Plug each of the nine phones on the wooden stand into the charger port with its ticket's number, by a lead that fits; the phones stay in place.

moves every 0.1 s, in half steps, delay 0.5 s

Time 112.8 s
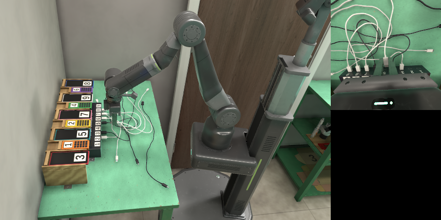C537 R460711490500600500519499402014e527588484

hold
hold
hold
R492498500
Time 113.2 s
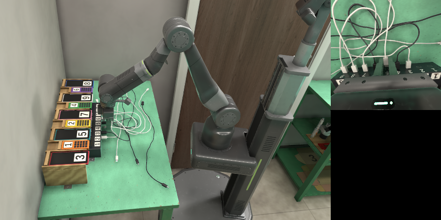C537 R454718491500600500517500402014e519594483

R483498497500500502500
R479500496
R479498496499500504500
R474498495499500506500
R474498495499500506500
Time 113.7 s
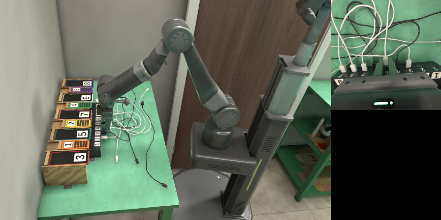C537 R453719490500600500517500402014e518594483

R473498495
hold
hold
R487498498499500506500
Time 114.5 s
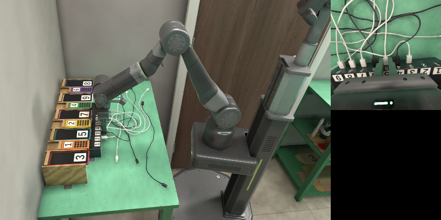C537 R449719490501600500517500401014e515597483

hold
hold
hold
hold
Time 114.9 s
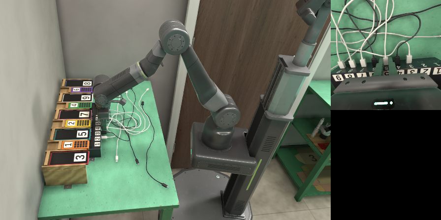C537 R449718490501600500517500401014e516596483

hold
R511478504
R519458512500502500500
R525456544500516500500
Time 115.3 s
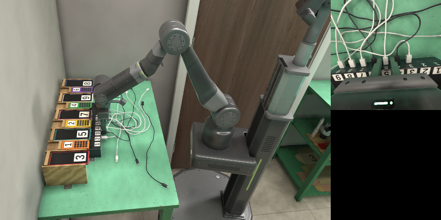C537 R449718490500600500517500401025e516596483

R527468580500530500500
R525482601500536500500
R524492607500538500500
R523498612500540500500
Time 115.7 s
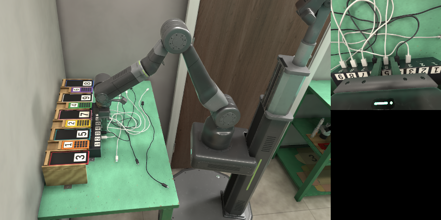C537 R451715490500600500517500401025e518595483

R523498612500540500500
R522498610500540500500
R522498610502540500500
R523498612502540500500
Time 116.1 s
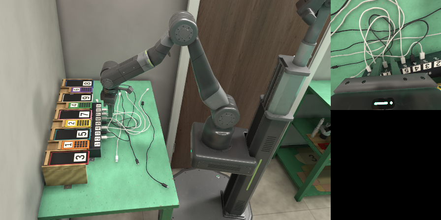C537 R456710508500600500495500400025e524590491

R522496610500540500500
R522496610500540500500
R522498610502540500500
R522498610502540500500
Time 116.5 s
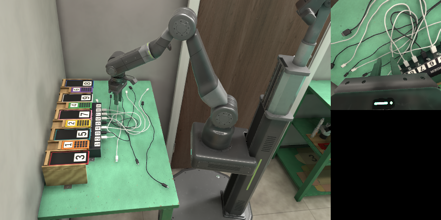C537 R460710532500600499465499406025e524590502

R522500608502540500500
R521516602502540500500
R518534588500538500500
R512540561500528502500
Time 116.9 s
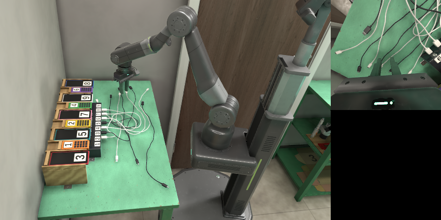C537 R465709557500600499438499421025e525592514

R507534535502516502500
R505518513
hold
R502498498500500500500
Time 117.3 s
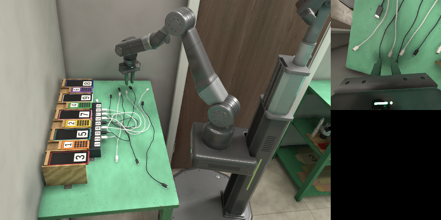C537 R469712580500600499417500444025e524597527

hold
hold
hold
hold
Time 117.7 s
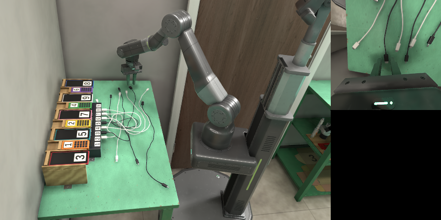C537 R470718587500600500412500453025e521602534

hold
R501496496
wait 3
R502510498
R502522498502502500500
R500526498
R500524498
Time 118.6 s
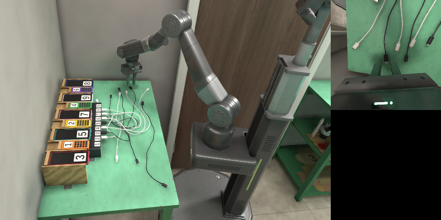C537 R470718587500600500412500453025e521602534

R502514498
hold
hold
R500498498500500500476
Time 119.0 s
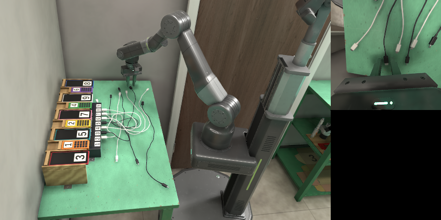C537 R470721586500600500411500454025e520603534

hold
hold
hold
hold
hold
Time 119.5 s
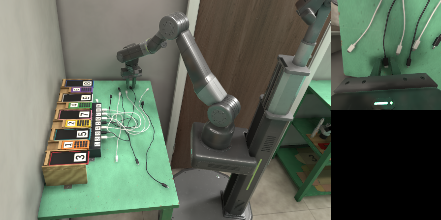C537 R470724586500600500411500454025e519605535

hold
hold
R502472500500498500500
R502444498500494500500
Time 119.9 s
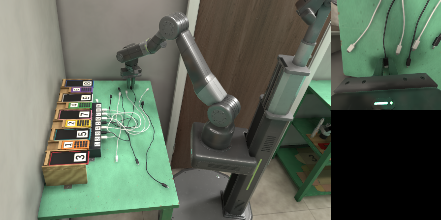C537 R470724586500600500411500454014e519605535

R502416491500484502500
R502406479500472500500
R501426445500466500500
R500462408500466500500
R500490388500466500500
R500502382500468500500
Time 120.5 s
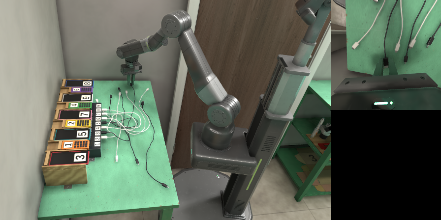C537 R470716586500600500413500450013e521602533

R500506382500470500500
R501504384500470500500
R501504384498468498500
R501504384498468498500
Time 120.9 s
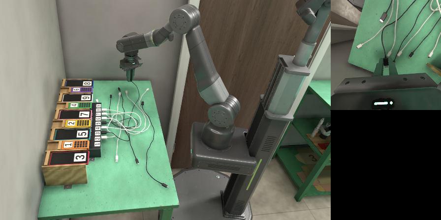C537 R470703572500600501428500431014e528593524

R501504384498470500500
R501504384500470500500
R501504384500470500500
R499506384498470500500
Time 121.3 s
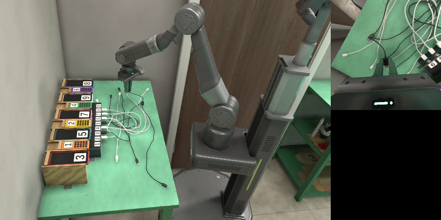C537 R470705546500600501447501415014e531587511

R499504384498470500500
R501504384498468500500
R501504384498468500500
R501506385498470500500
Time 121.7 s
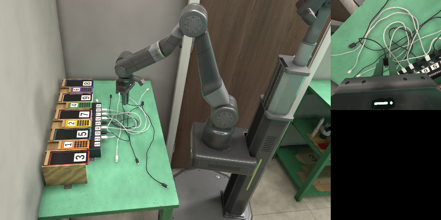C537 R469706521500600501468501405014e533585499

R500508388500470500500
R495508393500472500500
R485518417498478500500
R473532448498486500500
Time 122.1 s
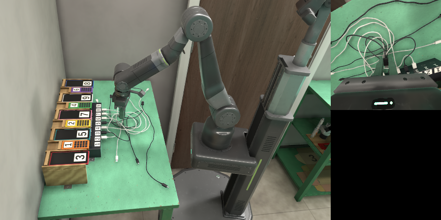C537 R469707495500600501491501400014e535584488

R464540475
R461540488
R466528495
R475514497
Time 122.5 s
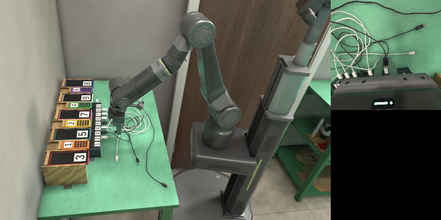C537 R468709471500600501513501401014e534585477

R488502500
hold
hold
hold
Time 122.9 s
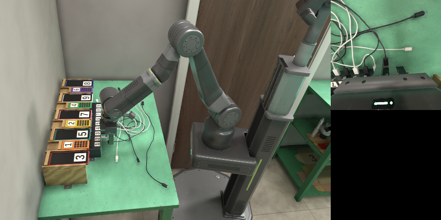C537 R460718466500600501517501401014e525591471

hold
hold
hold
R502500502
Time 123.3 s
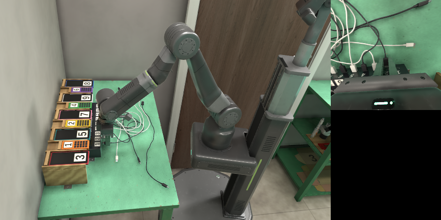C537 R458719465500600500517500401014e522594471

R503500504
hold
hold
hold
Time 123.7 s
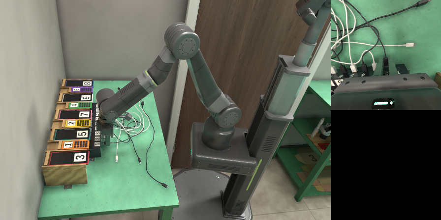C537 R458719465500600500517500401014e522594471

hold
hold
R500498500
R491496498
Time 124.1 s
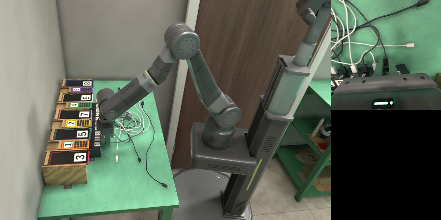C537 R458719466500600500517500401014e522594471

R483496497498500502500
R479498498
R479498498499500504500
R475498497
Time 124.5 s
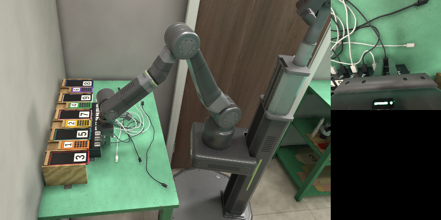C537 R458719466500600500517500401014e522594471

R475498497499500506500
R473498495
hold
hold
